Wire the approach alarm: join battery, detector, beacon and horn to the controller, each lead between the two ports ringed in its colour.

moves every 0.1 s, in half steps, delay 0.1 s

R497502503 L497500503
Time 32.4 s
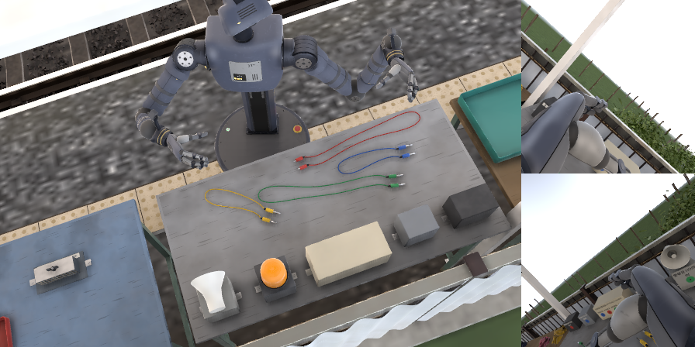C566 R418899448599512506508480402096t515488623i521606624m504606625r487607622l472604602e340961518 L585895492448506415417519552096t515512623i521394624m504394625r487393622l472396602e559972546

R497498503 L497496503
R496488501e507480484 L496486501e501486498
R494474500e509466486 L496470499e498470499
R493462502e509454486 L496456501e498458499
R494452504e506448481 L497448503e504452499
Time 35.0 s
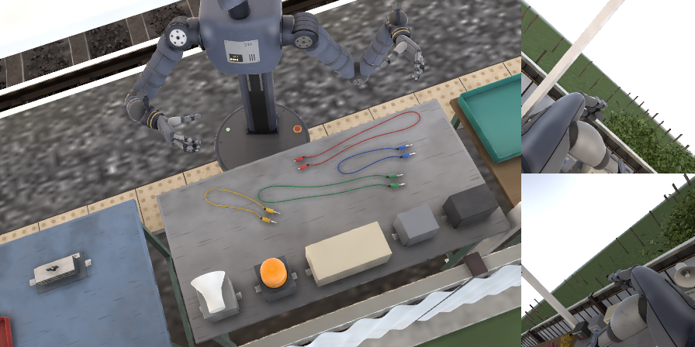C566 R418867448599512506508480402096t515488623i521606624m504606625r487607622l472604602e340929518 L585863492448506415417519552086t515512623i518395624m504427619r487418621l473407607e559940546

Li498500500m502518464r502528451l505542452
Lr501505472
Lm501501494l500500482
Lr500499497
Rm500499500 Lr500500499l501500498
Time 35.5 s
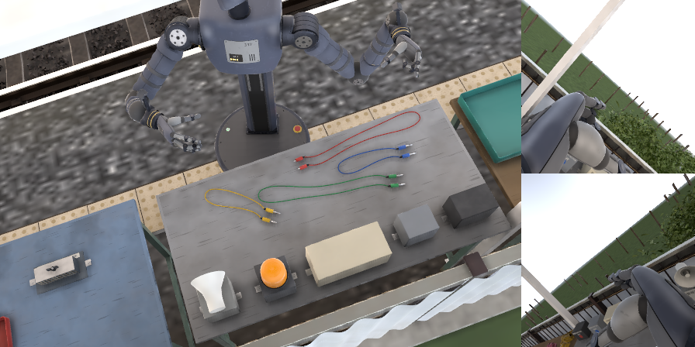C566 R418867448599512506508480402096t515488623i521606624m504606625r487607622l472604602e340929518 L585863492448506415417519552072t515512623i516395624m506456575r490460567l478461561e559940546

Ri498500500m500485500r500492501l500499501 Lr500500499
Ri496500500m500453485r500462496l502480507
Ri495500500m501445465r502437471l505448498
Rm502457453r502446450l507437471
Ri498500500m502482464r502473451l505458452
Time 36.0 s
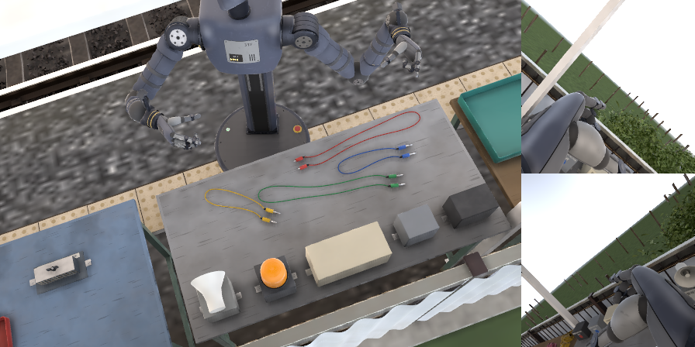C566 R418867448599512506508480402077t515488623i517605624m505554602r488554607l475567607e340929518 L585863492448506415417519552072t515512623i516395624m507456575r490460566l479461560e559940546

Rr501495472
Rm501499494l500500482
hold
Rt500508501i500492501r500500498l501500498 L489508501t500492501i500508501
Rt500512501i500489501r500500499 L477524499503502499500t500488501i500511501
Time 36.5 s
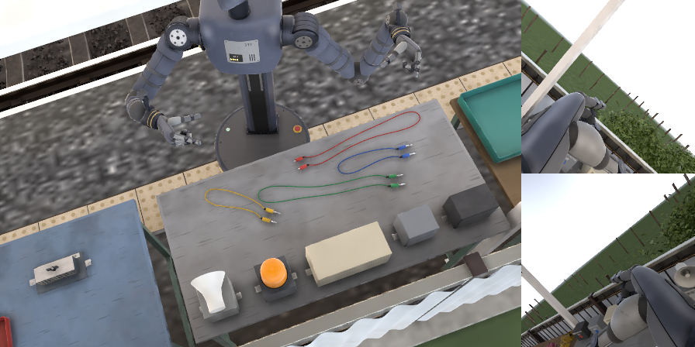C566 R418867448599512506508480402072t515488623i516605624m506544575r490540567l478538561e340929518 L585863492448506415417519552072t515512623i516395624m507456575r490460566l479461560e559940546

R495502503t500513501i500488501 L461546496508506496500t500488501i500512501
Rt500513500i500487500 L446566491512510495500t500488500i500513500
Rt500513500i500486500 L438578490517512493500t500487500i500514500
Rt500513500i500487500 L434582489518514491500t500487500i500513500
Rt500513500i500487500 L434582489518514491500t500488500i500513500
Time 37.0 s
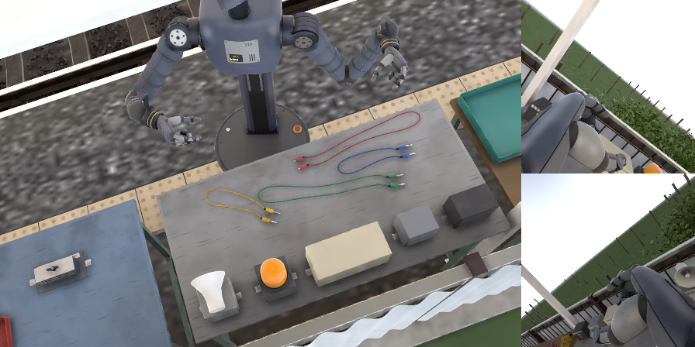C566 R418867448599512506508480402040t515509624i516583625m506544575r490540566l479539560e340929518 L573879490442517420422517560041t515492624i516417625m507456574r490460566l479461560e548948549

Rt500511500i500488500 L434584489518514491500t500489500i500512500
Rt500509500i500488500 L435584487518514491500t500491500i500512500
Rt500508500i500496500 L435584487516514489500t500491500i500504500e439522518
Rt500504500i499496500 L435584487516514489500t500492500i499504500e439520518
Rt501510498i501488497m500500499r500500499l500500499 L435584487516514489500t501491498i501511497m500500499r500500499l500500499e440516523
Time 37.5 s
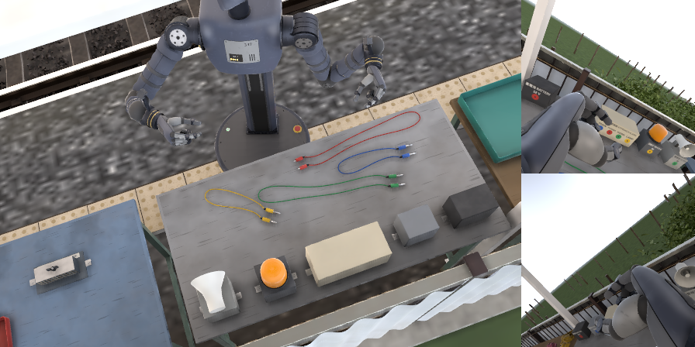C566 R418867448599512506508480402018t515524624i516569625m507544574r490540566l479539560e340929518 L555903486435534432432513572018t515477624i516431625m507456574r490460566l479461560e530957555

Rt500502500i500498500m499500500r500501500 L435586487516514489500t500499500i500502500m499500500r501500500e441512525
Rt501512497i502490497m500500499r500500499 L434586489516514489500t500489497i501510497m500500499r500500499e442508523
Rt502525491i504478491m500500497r500500497l500500498 L435584487514512488500t502475491i503521491m500500497r500500497l500500498
Rt499498501i499504501m500500501r500500501l500500501 L435584487515512486500t500496499i500503499m500501500r499500500l500499500e458498539
Rm500500501r500500501l500500501 L435586487515514486500t499510503i498489504m500500501r500500501l500500501e486488569
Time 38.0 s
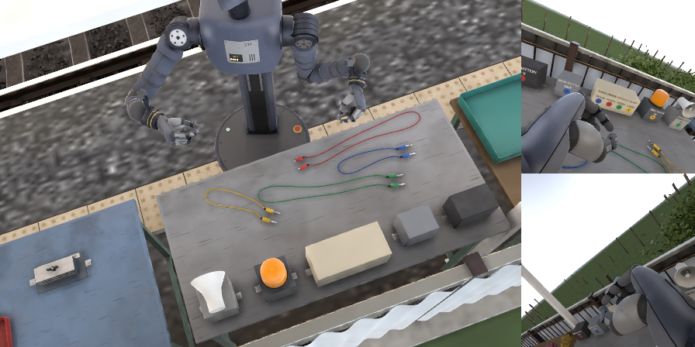C566 R418867448599512506508480402000t516541620i520551621m506544572r490540564l479539558e340929518 L538926482432549446442509581000t516459620i517448620m506456572r490460564l479461558e510960562

Ri496514504 L437586488515514486500i498486505e510480585
Ri498505501 L437586488513512485500e526474582
L437588486513512485500e540474570
Ri499501500 L435588485513512485500e554476553
L435588485513512485500e563478538
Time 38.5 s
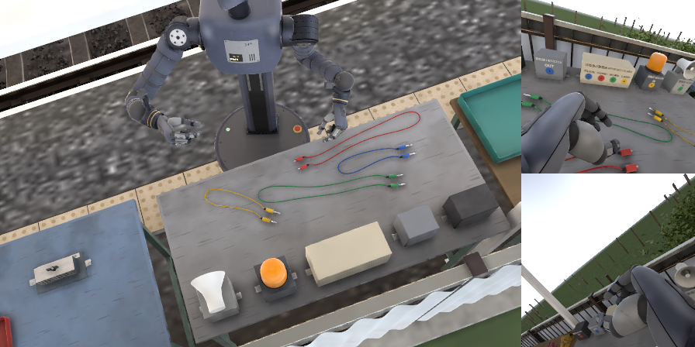C566 R418867448599512506508480402012t515528625i516566625m506544574r490540566l478539560e340929518 L523947479433563461453505588012t515472624i515434626m506456574r490460566l478461560e507954584

L438588484511514485500e571480521
L440588485511514485500e577484504
L449578488509510486500e570490493
L461562491506506489500e556494491
L474540496e539494490
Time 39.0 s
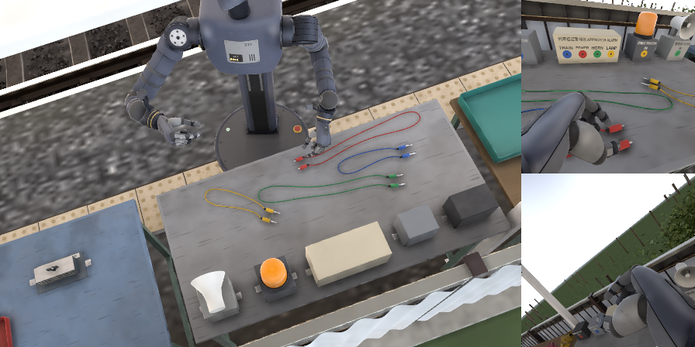C566 R418867448599512506508480402013t515527625i515566625m506544574r490540566l478539560e340929518 L507972475439576476465500593012t515473624i515434626m506456574r490460566l478461560e521950590

L487518500501502498500
hold
hold
hold
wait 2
R492504504 L495500503
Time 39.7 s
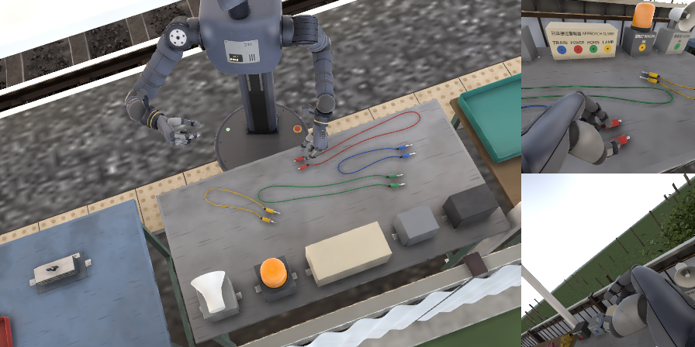C566 R418867448599512506508480402013t515527625i515566625m506544574r490540566l478539560e340929518 L505976475440577478466500594012t515473624i515434626m506456574r490460566l478461560e524949589

R490504505
R492504504
L495502503
hold
hold
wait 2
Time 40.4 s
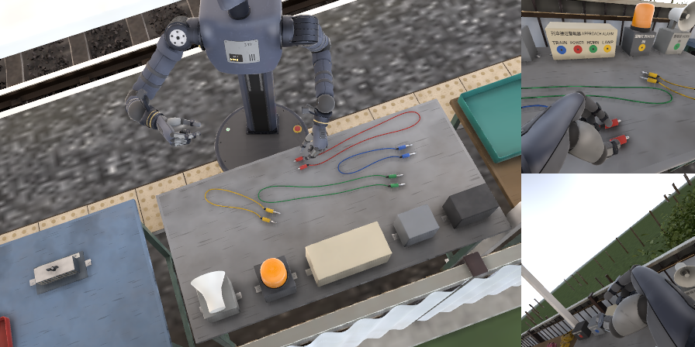C566 R417867448599512506508480402013t515527625i515566625m506544574r490540566l478539560e340929518 L505976475440577478466500594012t515473624i515434626m506456574r490460566l478461560e524949589

hold
L497478503
L499458504500498500500
L504470508500494500500
L508498509500492500500
L498528506e518494504
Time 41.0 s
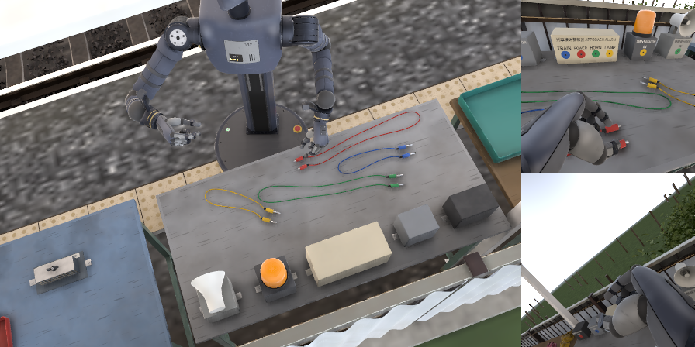C566 R417867448599512506508480402013t515527625i515566625m506544574r490540566l478539560e340929518 L506970475440577476463500593012t515473624i515434626m506456574r490460566l478461560e524949589

L487544500500498500500e528492499
L488532498e527494494
L494512500e523496493
hold
hold
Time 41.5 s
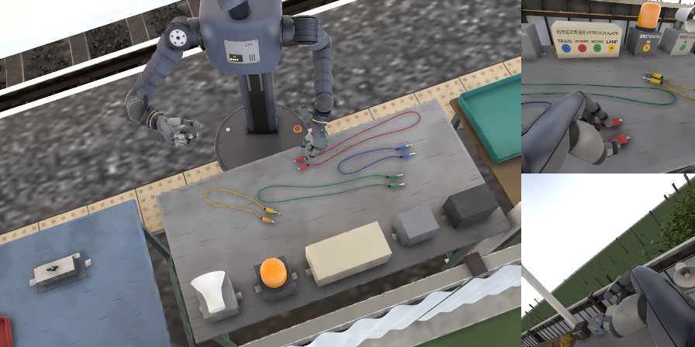C566 R417867448599512506508480402013t515527625i515566625m506544574r490540566l478539560e340929518 L505976475441577475461500592012t515473624i515434626m506456574r490460566l478461560e524948591

L497478503
L499458502
L505468504501500498500
L507496504501502498500
L497524503
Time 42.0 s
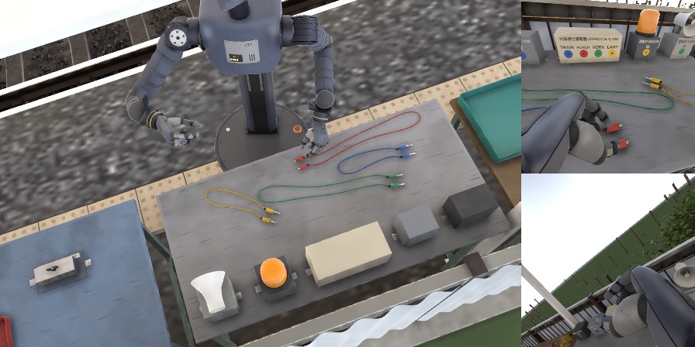C566 R417867448599512506508480402013t515527625i515566625m506544574r490540566l478539560e340929518 L506970475441577475461500592012t515473624i515434626m506456574r490460566l478461560e526948590

L488542498
L487532500
hold
L495502503
hold
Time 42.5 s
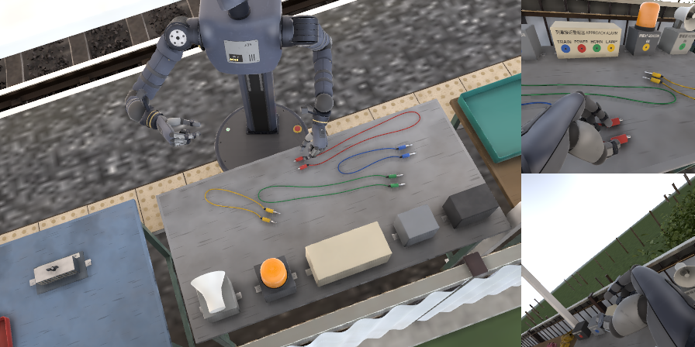C566 R417867448599512506508480402013t515527625i515566625m506544574r490540566l478539560e340929518 L505976475441577476462500592012t515473624i515434626m506456574r490460566l478461560e525948591

L496504501
L484512497
L473524493500502500500
L476532496
L487538500
L495534503
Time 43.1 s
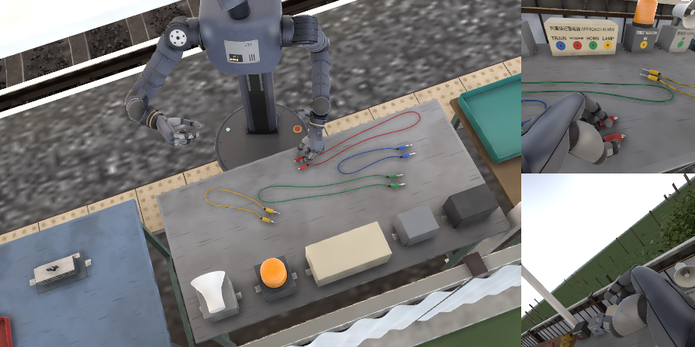C566 R417867448599512506508480402013t515527625i515566625m506544574r490540566l478539560e340929518 L501981474441577476463500593012t515473624i515434626m506456574r490460566l478461560e523950589

L497526503
L497514503
hold
hold
hold
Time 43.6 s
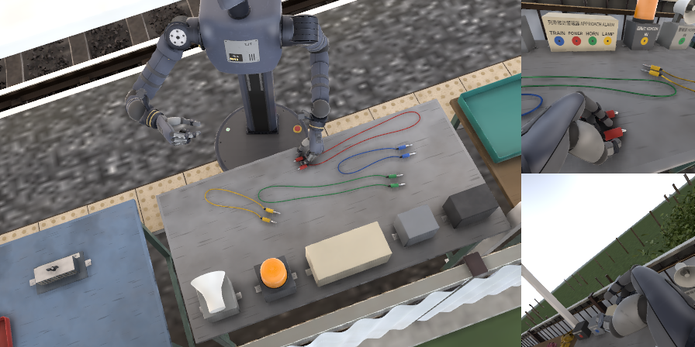C566 R417867449599512506508480402013t515527625i515566625m506544574r490540566l478539560e340929518 L501985474441577475463501593012t517472624i516434626m506456574r490460566l478461560e522950589

L497508503t498496500i499504500
L497504503t498495500i499505500
Li500506500
Lt499495500i501507500
Lt499495500i501507500
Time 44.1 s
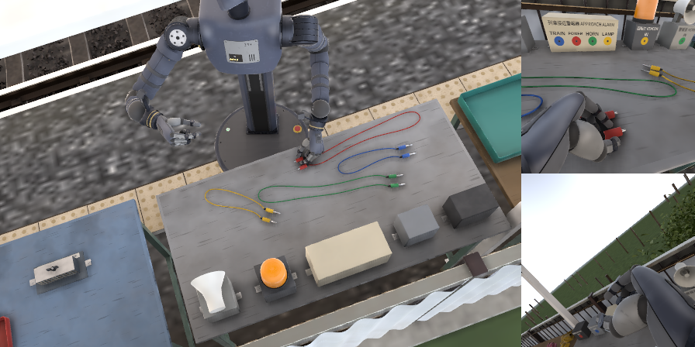C566 R417867448599512506508480402013t515527625i515566625m506544574r490540566l478539560e340929518 L501985474441577476463501593007t516469624i515437626m506456574r490460566l478461560e522950589

L496506505i501508500
Lt499498499i500505498
Lt499493497i501510496m500500499r500500499l500500499
Lt500487495i502515494m500500497r500500497l501500497
L497502503t501483494i503517493
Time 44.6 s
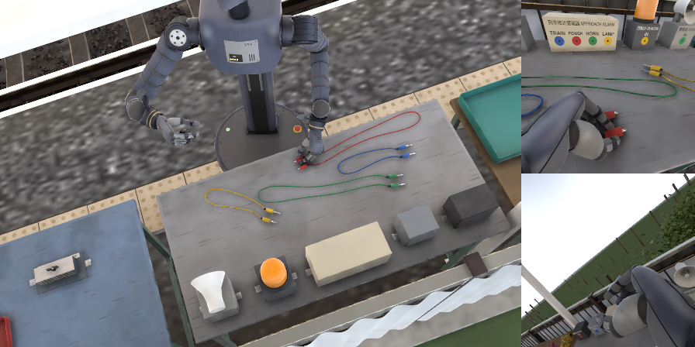C566 R417867449599512506508480402013t515527625i515566625m506544574r490540566l478539560e340929518 L501985474441577476463500593003t516467625i516442626m506456574r490460566l478461560e522950589

L498484499t500483494i503516494m500500497r500500497l501499497
L502462492500498500500m500500497r500500497l501499497
L510450476500488500500t501488497i502511497m500500497e522506471
L516448463500476500500t501493498i501507498m500500497r500500497l500500498e521512463
L519458456500468500500m500500497r500500497l500500498e514516456
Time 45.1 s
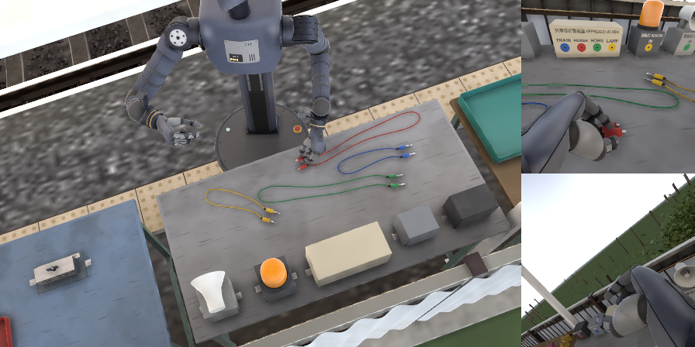C566 R417867449599512506508480402013t515527625i515566625m506544574r490540566l478539560e340929518 L504977470442577472457500590002t515466624i517442626m507456569r490460561l479460555e523951587

L519470454501464498500m500500497r500499498e507518452
L520478452501464498500m500500497l500499499e504518449
L520484452500464500500e505518445
L522488452500464500500t502492498r499499499l500499499e507516441
L522490451501464498500e510514436
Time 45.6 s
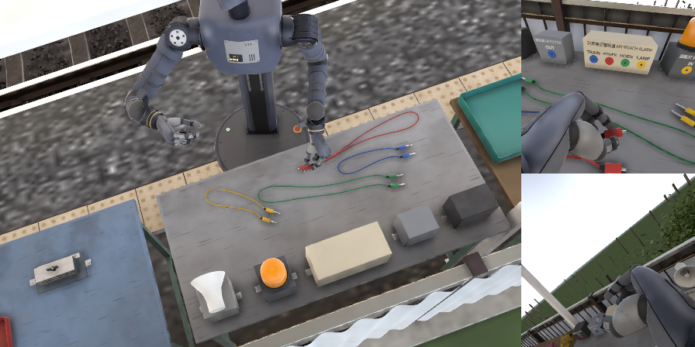C566 R417867448599512506508480402013t515527625i515566625m506544574r490540566l478539560e340929518 L510970458453577457433500574003t515467624i517442626m507456565r490459558l479460553e521956575

L521492450501462498500e514510431
L521496448500462500500e517506430
L521498448500464500500e520504427
L524500447500464500500e517502423
L524500447501464498500e506500422
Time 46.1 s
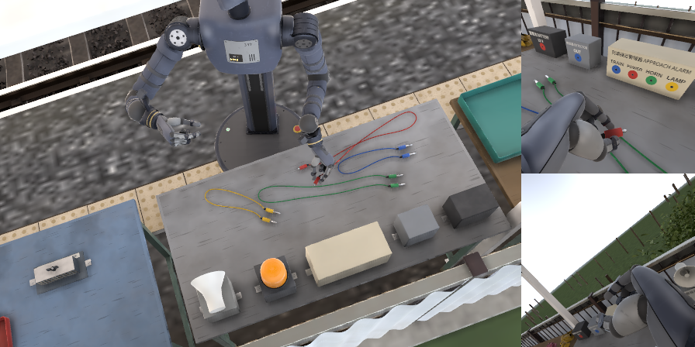C566 R417867448599512506508480402013t515527625i515566625m506544574r490540566l478539560e340929518 L518968441472577443410499544003t516467624i517442626m507456565r490459558l478459552e521959557

L522500446501464498500e505494420
L521504444500464500500e504490417
L523506442500462500500e506486416
L523506442502464501500e503482415
L524506440502464501500t502490498i500509497m500499499r500499499e506474411
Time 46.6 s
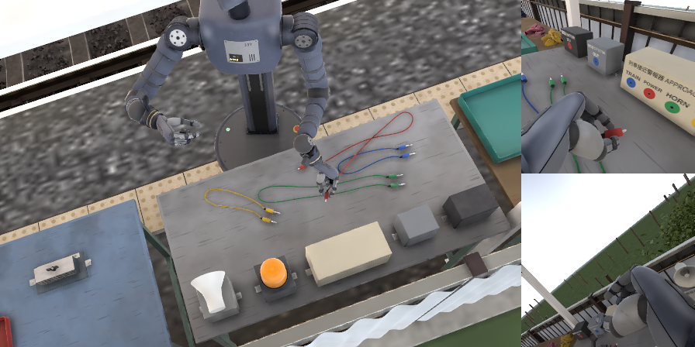C566 R417867448599512506508480402013t515527625i515566625m506544574r490540566l478539560e340929518 L526969425493578437401500511003t516467624i517442626m507456565r490459558l478459552e520958536

L524510439500464500500t503488497i501510496l500499499e502468410
L526512435501464498500t502492498i500507498e503462408
L524516434500464500500t502490497i502509497e498454405
L526516433500466500500t501489497i501511497r500499499e497446406
L523516442500476500500t501488496i502513495m500500499e496450423
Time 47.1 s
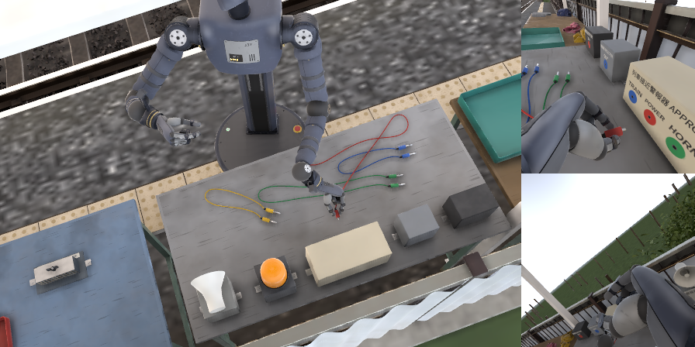C566 R417867448599512506508480402013t515527625i515566625m506544574r490540566l478539560e340929518 L534972407514578439403500477003t517467624i516442626m507455564r490458557l478458551e518949512

L517516453500488500500t501486496i502514495
L512516468t502484495i503515494
L507512477t502483494i503516494
L504506489t501486495i502513495
Lt501491497i501509497
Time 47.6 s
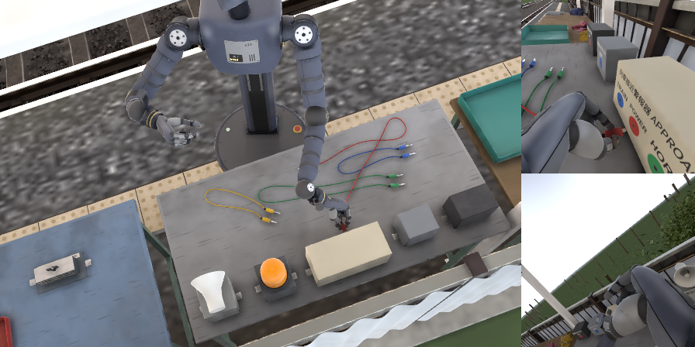C566 R417867449599512506508480402013t515527625i515566625m506544574r490540566l478539560e340929518 L539976397519578440405500469002t517466624i516442626m507455563r490457556l478458551e515940498

Lt501493498i501507498
Lm500500501r500500501
Ll501501501
hold
hold
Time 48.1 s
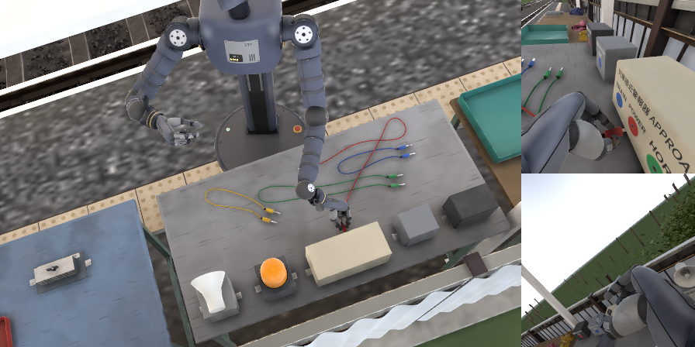C566 R417867448599512506508480402013t515527625i515566625m506544574r490540566l478539560e340929518 L539976396519578440405499469003t517467624i516442626m507455564r490457557l479459552e515940498

L499500504
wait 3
L500496500
L501496496
L502496492500498500500
L503496490
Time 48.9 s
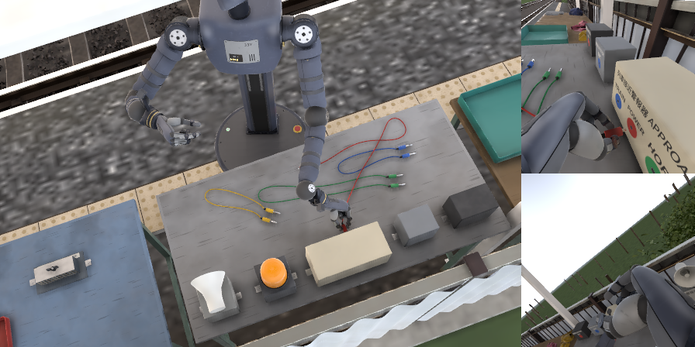C566 R417867448599512506508480402013t515527625i515566625m506544574r490540566l478539560e340929518 L539975396519578440405499469003t517467624i516442626m507455564r490457557l479459552e515939497

L503496490
L502498492
L500500494
L499500496
L499498497
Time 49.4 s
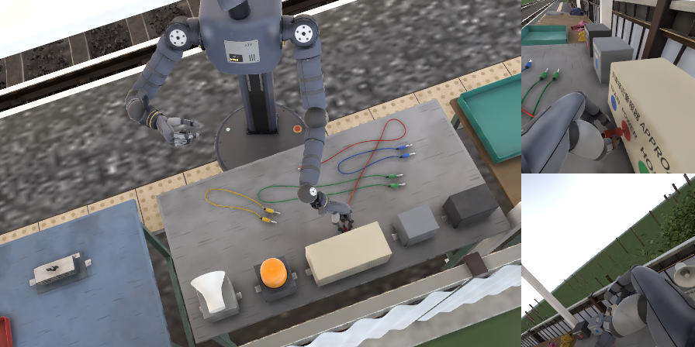C566 R417867448599512506508480402013t515527625i515566625m506544574r490540566l478539560e340929518 L541975393520578441405499468003t516467624i516442626m507455564r490457557l479459552e514937494

Lt501491498i501510497
Lt502489497i502511496r500500499l500499499
Lt502488496i502513495m500500499
Lt503486496i502514495
Lt503485495i502516494
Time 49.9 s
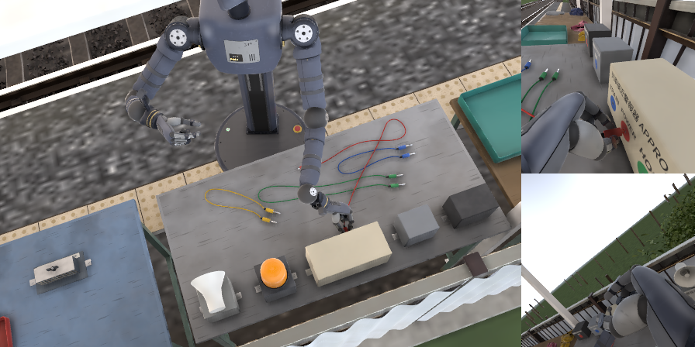C566 R417867449599512506508480402013t515527625i515566625m506544574r490540566l478539560e340929518 L541975393520578441405499468003t516466624i516442626m507455563r490457556l478458551e514936494

L498500499t503481493i503519492
L497500497t504475490i505525489
L497500495t504474489i505526488
L497500491
R496504501 L497502489i505527487
